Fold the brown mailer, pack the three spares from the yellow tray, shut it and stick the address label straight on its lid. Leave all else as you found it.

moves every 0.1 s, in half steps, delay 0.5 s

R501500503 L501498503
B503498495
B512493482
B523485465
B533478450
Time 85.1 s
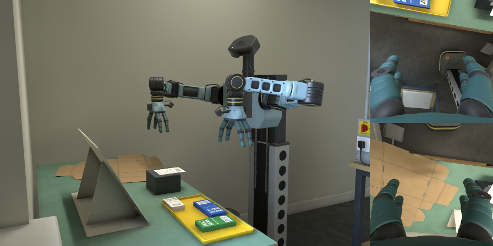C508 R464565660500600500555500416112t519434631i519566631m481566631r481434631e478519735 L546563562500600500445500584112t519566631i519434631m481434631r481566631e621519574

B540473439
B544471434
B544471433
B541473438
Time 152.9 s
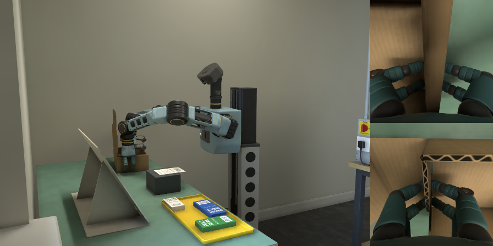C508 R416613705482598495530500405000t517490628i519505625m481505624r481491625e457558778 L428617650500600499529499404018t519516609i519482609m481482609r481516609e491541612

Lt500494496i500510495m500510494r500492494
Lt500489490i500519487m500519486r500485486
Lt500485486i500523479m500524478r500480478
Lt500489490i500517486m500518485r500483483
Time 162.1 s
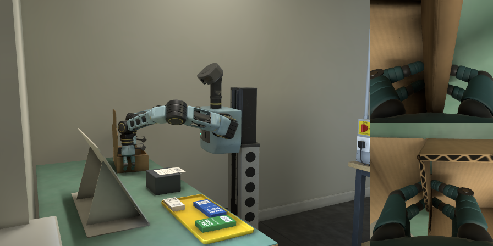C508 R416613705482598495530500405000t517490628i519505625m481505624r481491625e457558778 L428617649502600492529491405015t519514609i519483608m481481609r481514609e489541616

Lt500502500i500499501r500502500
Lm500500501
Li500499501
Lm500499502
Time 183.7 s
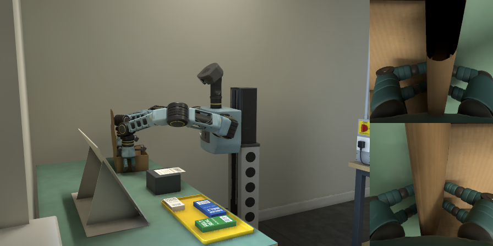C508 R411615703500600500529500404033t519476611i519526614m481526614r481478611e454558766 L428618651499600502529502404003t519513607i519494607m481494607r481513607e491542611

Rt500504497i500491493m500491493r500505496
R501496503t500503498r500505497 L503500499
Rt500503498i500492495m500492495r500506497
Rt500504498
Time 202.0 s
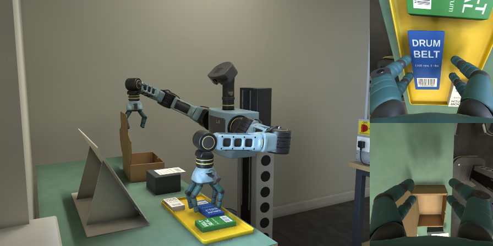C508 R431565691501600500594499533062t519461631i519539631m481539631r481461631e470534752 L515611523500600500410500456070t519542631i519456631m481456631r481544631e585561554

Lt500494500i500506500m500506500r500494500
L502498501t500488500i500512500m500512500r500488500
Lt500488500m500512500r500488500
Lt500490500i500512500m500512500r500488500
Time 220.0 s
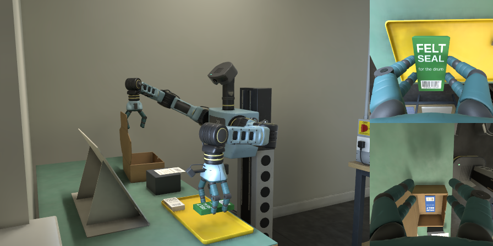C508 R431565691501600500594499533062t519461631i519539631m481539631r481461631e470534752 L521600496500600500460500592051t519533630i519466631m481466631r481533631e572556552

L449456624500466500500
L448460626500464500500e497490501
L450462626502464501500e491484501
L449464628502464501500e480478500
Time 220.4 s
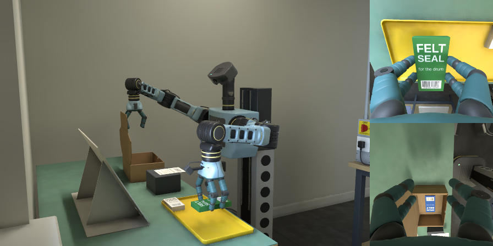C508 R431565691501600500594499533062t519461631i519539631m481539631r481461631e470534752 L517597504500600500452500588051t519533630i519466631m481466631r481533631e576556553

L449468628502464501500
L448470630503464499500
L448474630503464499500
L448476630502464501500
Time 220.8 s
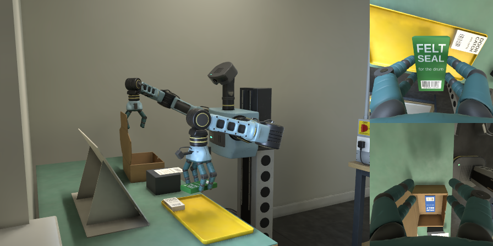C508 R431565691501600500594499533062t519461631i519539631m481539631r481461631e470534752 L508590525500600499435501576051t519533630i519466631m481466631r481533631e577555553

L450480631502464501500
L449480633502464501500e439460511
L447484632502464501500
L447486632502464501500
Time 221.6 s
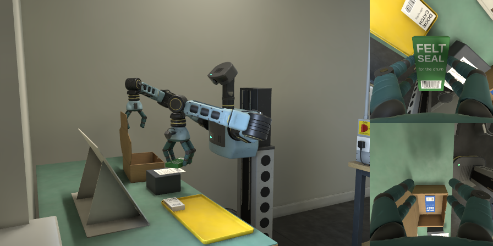C508 R431565691501600500594499533062t519461631i519539631m481539631r481461631e470534752 L491581569500600499409501542051t519533630i519466631m481466631r481533631e561545555

L444498630502464501500e410462560
L441502627502464501500e409470568
L437506625502464501500
L433510624501464503500
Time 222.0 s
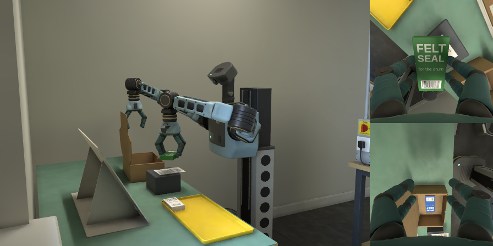C508 R431565691501600500594499533062t519461631i519539631m481539631r481461631e470534752 L481580591501600499403501523051t519533630i519466631m481466631r481533631e547538560

L431514621501464503500
L425520614501464503500
L414528598501464503500
L407540578501466503500
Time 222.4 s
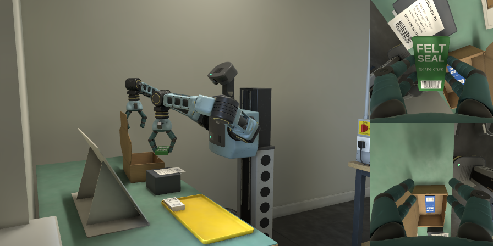C508 R431565691501600500594499533062t519461631i519539631m481539631r481461631e470534752 L471580612501600499400501502051t519533630i519466631m481466631r481533631e532532572

L426566547501476503500
L455590520
L481602503
L494598498
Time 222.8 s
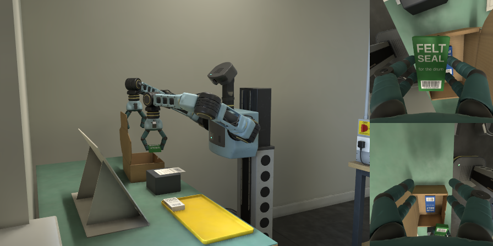C508 R431565691501600500594499533062t519461631i519539631m481539631r481461631e470534752 L459582633501600499402501480051t519533630i519466631m481466631r481533631e517532588

L499580497
L501560498
L503534499
L503516499
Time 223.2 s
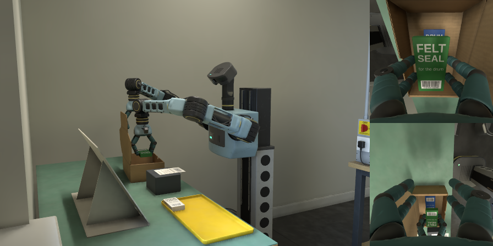C508 R430565691501600500594499533062t519461631i519539631m481539631r481461631e470534752 L447594641501600499405501468051t519533630i519466631m481466631r481533631e509538597

hold
hold
hold
hold
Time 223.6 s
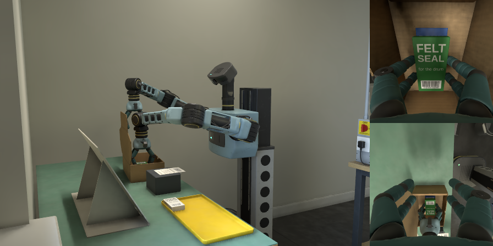C508 R431565691501600500594499533062t519461631i519539631m481539631r481461631e470534752 L446608640501600500405500468051t519533630i519466631m481466631r481533631e508544596

hold
L503498497e501494503
hold
hold
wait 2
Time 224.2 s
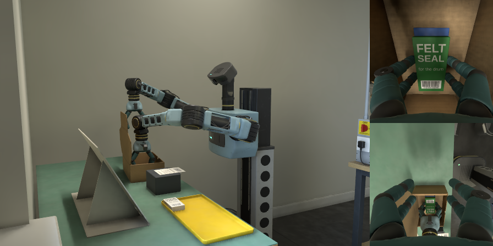C508 R431565691501600500594499533062t519461631i519539631m481539631r481461631e470534752 L446609640500600500405500468051t519533630i519466631m481466631r481533631e508544596

L503498499t500497500i500506499m500506499r500493499
L503496499t500499500i500499500m500499500r500499500
L503492499t500502500i500498500m500498500r500502500
L503484499t500504500i500496500m500496500r500504500
L503452499t500511500i500490500m500491500r500511500
L503420499t500519500i500482500m500482500r500519500
L510402496t500515500i500486500m500486500r500516500
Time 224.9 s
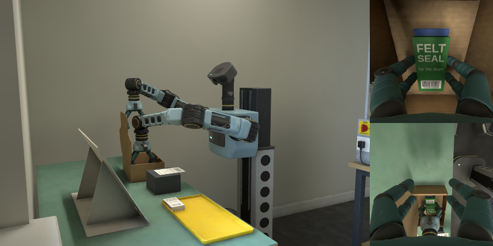C508 R431565691501600500594499533062t519461631i519539631m481539631r481461631e470534752 L447609640500600500405500468051t519533631i519466631m481466631r481533631e508543596

L519406486r500510500
L531426452500498500500t500502500
L540446415i500499500
L547460387500496500500
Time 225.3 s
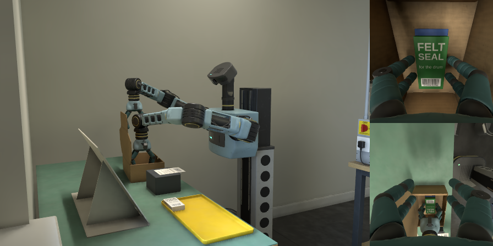C508 R431565691501600500594499533062t519461631i519539631m481539631r481461631e470534752 L447604640500600500405500468065t519540631i519459631m481460631r481539631e509540596

L549468375
L550474374501496498500
L550478374
L550484374499496497500e571504434
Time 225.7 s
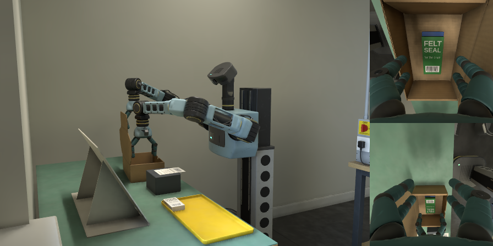C508 R431565692501600500594499533062t519461631i519539631m481539631r481461631e470534752 L450589636500600500406500467088t519552631i519448631m481448631r481552631e514534590

L551488372e570508440
L551492372498496499500e570510447
L553494373
L553498373498496499500
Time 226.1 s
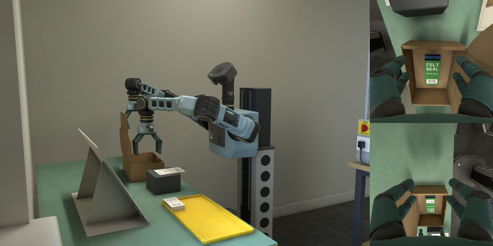C508 R431565691501600500594499533062t519461631i519539631m481539631r481461631e470534752 L457584615499600501406500465088t519552631i519448631m481448631r481552631e526533576

L553502373498496499500
L553506373
L553510373498496499500
L552514374
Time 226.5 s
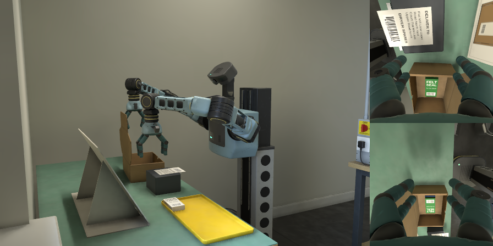C508 R431565691501600500594499533062t519461631i519539631m481539631r481461631e470534752 L465581593500600501407500463088t519552631i519448631m481448631r481552631e539535565

L552518374499496497500e546522482
L552524374499496497500e538520486
L551528376498496499500
L549536377
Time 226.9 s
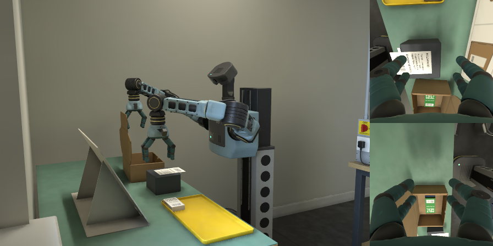C508 R431565691501600500594499533062t519461631i519539631m481539631r481461631e470534752 L474582571499600501408500462088t519552631i519448631m481448631r481552631e550540558

L545540387498496499500
L533532421
L519518458
L507506488
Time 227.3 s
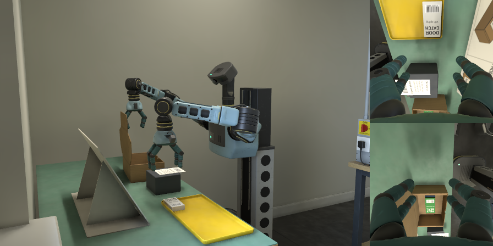C508 R431565691501600500594499533062t519461631i519539631m481539631r481461631e470534752 L482585549500600501409500460088t519552631i519448631m481448631r481552631e558544555

hold
hold
hold
hold
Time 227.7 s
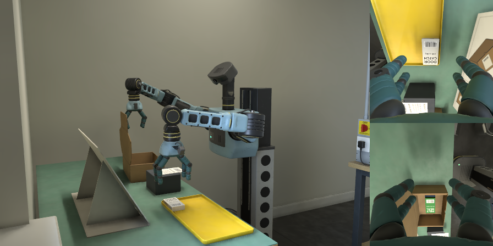C508 R431565691501600500594499533062t519461631i519539631m481539631r481461631e470534752 L489591532500600501409501458088t519552631i519448631m481448631r481552631e561547554

hold
L500498504
hold
hold
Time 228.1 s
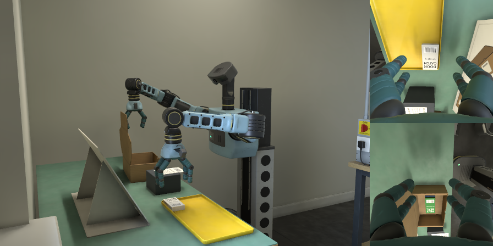C508 R431565691501600500594499533062t519461631i519539631m481539631r481461631e470534752 L489591531500600501409500458088t519552631i519448631m481448631r481552631e561547554

hold
L498540514t500494500i500506500m500506500r500495500
L496578526t500487500i500512500m500512500r500489500
L497594529i500512500r500489500
L498582521t500495500i500505500m500504500r500490500
L499560513499502502500t500497500i500505500m500505500r500496500
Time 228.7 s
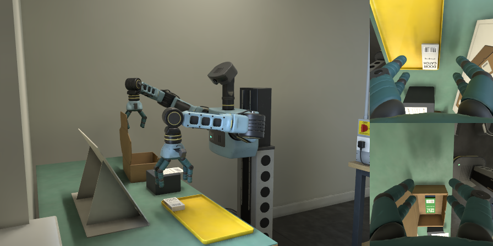C508 R431565691501600500594499533062t519461631i519539631m481539631r481461631e470534752 L489591531500600500409500458088t519552631i519448631m481448631r481552631e561547554

L501540507i500502500m500501500r500499500
L503520503t500495500i500507500m500507500r500495500
L504508502500500500500t500499500i500502500m500502500r500498500
L512500507t500496500i500505500m500505500r500494500
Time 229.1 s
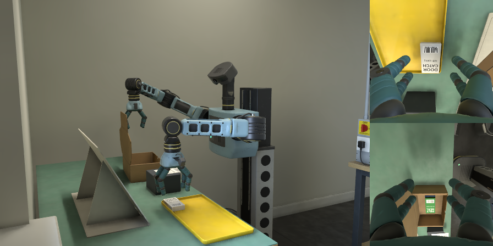C508 R431565691501600500594499533062t519461631i519539631m481539631r481461631e470534752 L488603534501600500409501458067t519541631i519458631m481458631r481543631e562551553

L523498512t500501500i500499500m500499500r500500499
L531498515r500501500
L531498515
L521504511r500501500
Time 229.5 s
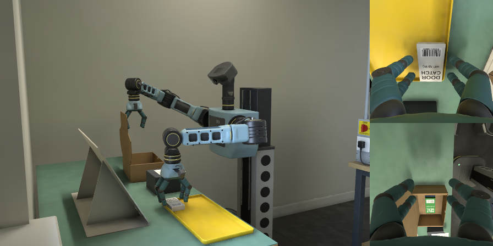C508 R431565691501600500594499533062t519461631i519539631m481539631r481461631e470534752 L488610535500600500409500458060t519538631i519461631m481461631r481539631e563553553

L510508506
L501512503
L497512501
hold
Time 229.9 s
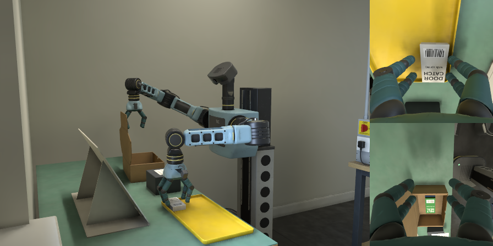C508 R431565691501600500594499533062t519461631i519539631m481539631r481461631e470534752 L492610537500600500409500458059t519538631i519462631m481462631r481538631e568554553

hold
hold
hold
Lt500488500i500512500m500512500r500488500
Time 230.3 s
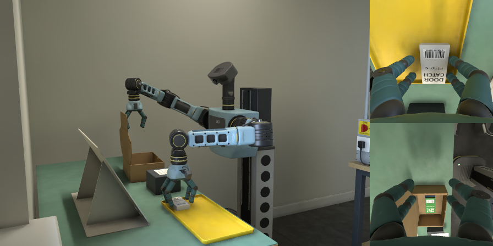C508 R431565691501600500594499533062t519461631i519539631m481539631r481461631e470534752 L493612538500600500409500458060t519538631i519462631m481461631r481538631e568555552

hold
Lt500488500i500512500m500512500r500488500
Lt500500499i500502499m500501499r500499499
Lt500497499i500507498m500506498r500494498
Lt500494498i500513497m500512497r500489497
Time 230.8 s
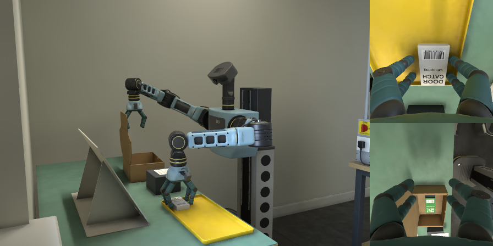C508 R431565691501600500594499533062t519461631i519539631m481539631r481461631e470534752 L493613537500600500409500458060t519538631i519462631m481462631r481538631e568555552

L502490501t500492498i500514497m500513497r500487497
L500476500i500513498e495486502
L497454503m500511498r500488498
L492428508
L492426510t500493499
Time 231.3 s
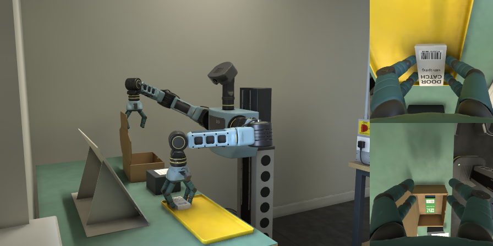C508 R431565691501600500594499533062t519461631i519539631m481539631r481461631e470534752 L493613537500600500409500458046t519531631i519468631m481469631r481531631e568555552

L495450507
L498478504
hold
hold
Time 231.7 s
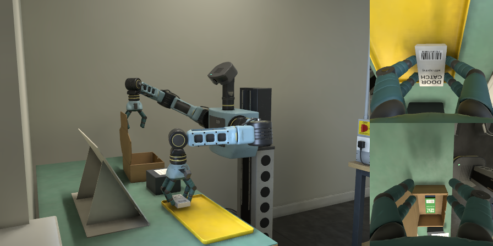C508 R431565691501600500594499533062t519461631i519539631m481539631r481461631e470534752 L493608537500600500409500458045t519530630i519469631m481470631r481530631e568553553

hold
L489466532
L476434564500502500500
L466418597
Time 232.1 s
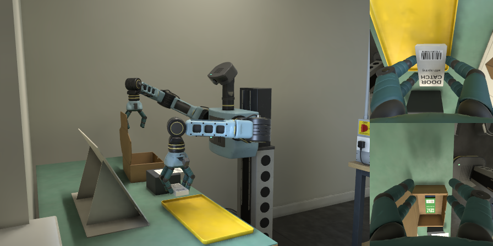C508 R431565691501600500594499533062t519461631i519539631m481539631r481461631e470534752 L491600538500600500409500458045t519530630i519469631m481470631r481530631e567551553

L464426613500504500500
L465442622e460462514
L465452626500504500500e454460518
L463462630e448460522
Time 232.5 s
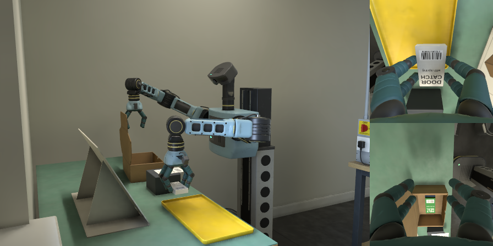C508 R431565691501600500594499533062t519461631i519539631m481539631r481461631e470534752 L490596542500600500409500458045t519530630i519469631m481470631r481530631e565549553

L465470633502504501500e443464524
L462478634502504501500e436464530
L461482635e432464534
L461488635503504499500e427466541
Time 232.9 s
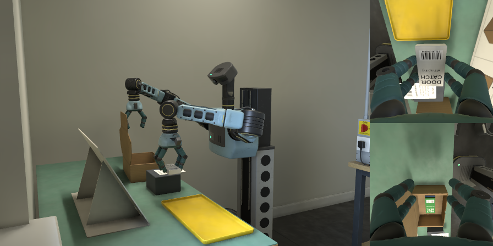C508 R431565691501600500594499533062t519461631i519539631m481539631r481461631e470534752 L483585562500600499408500460045t519530630i519469631m481470631r481530631e559543556

L459492637
L457496636502504501500
L456500633
L454504632502504501500
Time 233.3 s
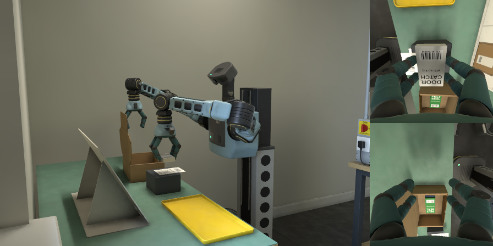C508 R431565691501600500594499533062t519461631i519539631m481539631r481461631e470534752 L477580585500600499407500462045t519530630i519469631m481470631r481530631e549537560

L448508630
L441514627502504501500
L434522622e417502596
L420532605501504503500e422514600
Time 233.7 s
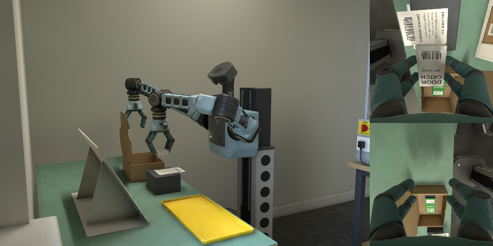C508 R431565691501600500594499533062t519461631i519539631m481539631r481461631e470534752 L470579608501600499407500464045t519530630i519469631m481470631r481530631e535531569

L414544583
L430568549
L457590521
L482602501
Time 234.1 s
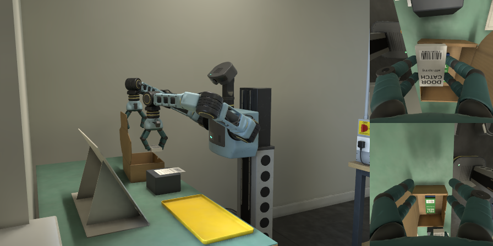C508 R431565691501600500594499533062t519461631i519539631m481539631r481461631e470534752 L460582630501600499406501466045t519530630i519469631m481470631r481530631e520530584

L493596495
L500566496
hold
L503508499502500501500
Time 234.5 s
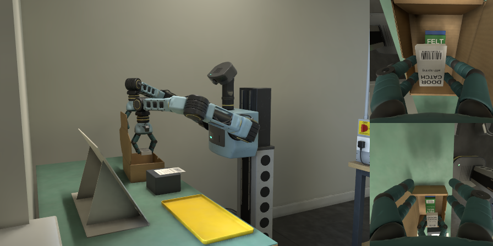C508 R430565691501600500594499533062t519461631i519539631m481539631r481461631e470534752 L448592641501600499406501467045t519530630i519469631m481470631r481530631e510536597

hold
hold
hold
hold
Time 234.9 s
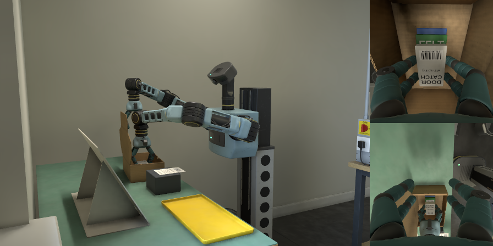C508 R431565691501600500594499533062t519461631i519539631m481539631r481461631e470534752 L447605640501600499406500467045t519530630i519469631m481470631r481530631e508541596

hold
L503498497
hold
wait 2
Lt500495499i500509498m500508498r500491498
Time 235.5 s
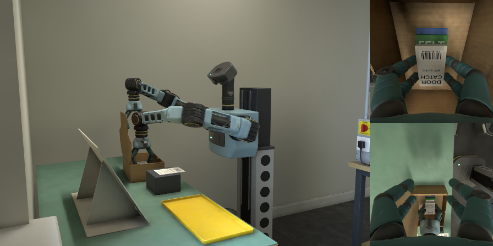C508 R431565691501600500594499533062t519461631i519539631m481539631r481461631e470534752 L446605640500600500406500467045t519530630i519469631m481470631r481530631e509541596

L503496499t500498500i500503500m500503500r500497500
L503494499t500501500i500499500m500499500r500501500
L503484499t500503500i500497500m500497500r500503500
L503454499t500505500i500495500m500495500r500505500
L504418495t500509500i500492500m500492500r500508500
L519396475502500505500t500507500i500494500m500494500
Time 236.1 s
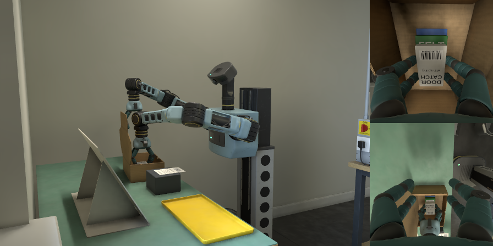C508 R431565691501600500594499533062t519461631i519539631m481539631r481461631e470534752 L447605640500600500406500467045t519530630i519469631m481469631r481531631e509541596

R503496497 L533390453504500510500r500504500
R502482484495500502500 L544392431507500514500i500499500
R500466468487502505500 L545396417510498513500
R491460455482502508500 L542400409510498513500e575470429
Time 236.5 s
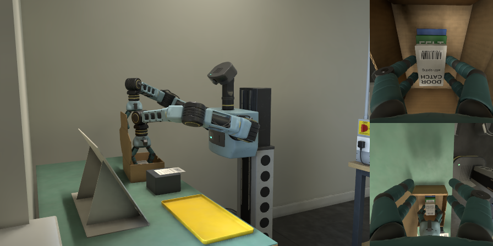C508 R431565691501600500594499533062t519461631i519539631m481539631r481461631e470534752 L447600640500600500406500467052t519534631i519465631m481466631r481534631e509539596

R481464451480502507500 L537404405510498513500e574478437
R468476452480502507500 L527410399509498515500e568486446
R461486453480502507500 L514418393509498515500
R456496456481502509500 L488434387507498514500
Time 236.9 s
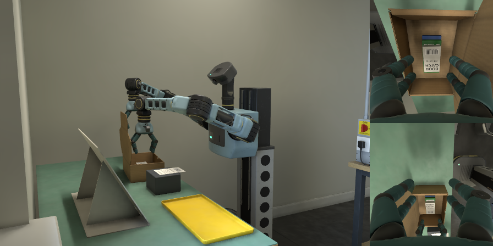C508 R431564690500600498594500533062t519461631i519539631m481539631r481461631e470533751 L451582632494600503406495467063t519540631i519461631m481461631r481539631e519531585

R452502459481502509500 L461452391508500512500
R448510463479504509500 L428480407508500512500
R448512468480504507500 L407502431507498514500
R463510480 L425512460504498510500
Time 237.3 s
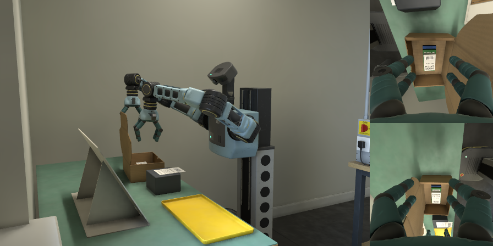C508 R426558682496599487595508531062t519461631i519539631m481539631r481461631e470533746 L456565615485598509407489465063t519540631i519461631m481461631r481539631e532528574

hold
R498498499497500503500
hold
hold
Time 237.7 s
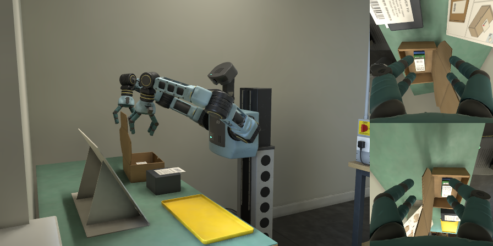C508 R418559674492597476595515529062t519461631i519539631m481539631r481461631e468535742 L448558598478596515408485464063t519540631i519461631m481461631r481539631e530531574

hold
hold
R503500499 L499500502
L500500504
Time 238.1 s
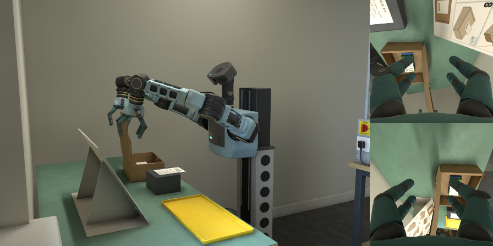C508 R414560672490595471595518527062t519461631i519539631m481539631r481461631e467535741 L441559594475595516409482463063t519540631i519461631m481461631r481539631e527532576

R503500499
hold
hold
hold
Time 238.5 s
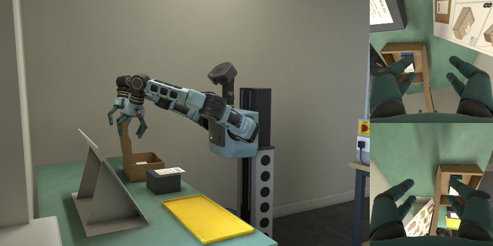C508 R414560672490595471594518527062t519461631i519539631m481539631r481461631e467535741 L441559594475595516409482463063t519540631i519461631m481461631r481539631e527532576

hold
hold
Le493514497
R504502500501500498500t500505500i500495500m500495500r500505500 L502502501t500494500i500505500m500505500r500495500
